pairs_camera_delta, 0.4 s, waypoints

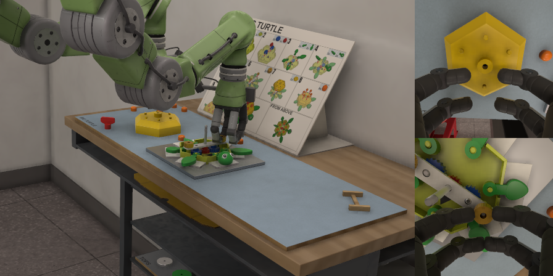R 48 11 1508, -5 95 32, 31 -29 91, 15, tips 18 -15 130, 18 15 131, -18 7 127, -18 -6 127. L -138 -77 1652, -4 95 31, 60 27 -75, 27, tips 19 21 131, 18 -21 131, -18 -20 130, -18 20 130. Base. Camera 522, 5 -95 -31

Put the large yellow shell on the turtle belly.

R: position x=-2 y=+2 z=-3 rotation rx=-0.7 ry=+11.1 rz=+3.7 grip=-15 thumb thumb_x=+0 thumb_y=+5 thumb_z=-3 index index_x=+0 index_y=-8 index_z=-4 middle middle_x=+0 middle_y=+0 middle_z=-1 ring ring_x=+0 ring_y=+0 ring_z=+0 | L: position x=+0 y=+0 z=+0 rotation rx=+0.0 ry=+0.0 rz=+0.0 grip=-1 thumb thumb_x=+0 thumb_y=+0 thumb_z=+0 index index_x=+0 index_y=+0 index_z=+0 middle middle_x=+0 middle_y=+0 middle_z=+0 ring ring_x=+0 ring_y=+0 ring_z=+0 | base forward=+0 left=+0 turn_left=+0.0
